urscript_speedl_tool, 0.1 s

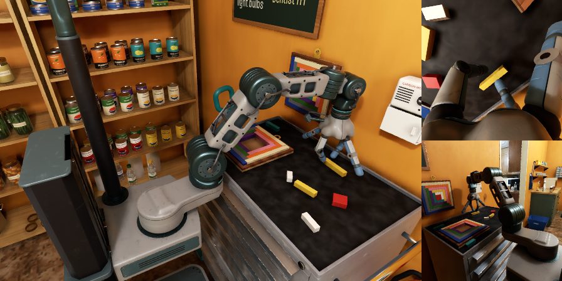R 408 553 755, -1 100 -1, 91 1 41, 28, tips 0 -24 157, 124 0 138, 0 23 158, -124 0 139. Base. Camera 1567, -1 54 84, 100 2 0

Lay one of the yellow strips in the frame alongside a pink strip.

speedl(in_tool([-0.058, 0.051, 0.049, 0.00, 0.00, 0.00]), a=5)
rq_move(211)
set_thumb([0.000, 0.000, 0.000])
set_index([0.000, 0.000, 0.000])
set_middle([0.000, 0.000, 0.000])
set_ring([0.000, 0.000, 0.000])
set_base([0.000, 0.000, 0.00])
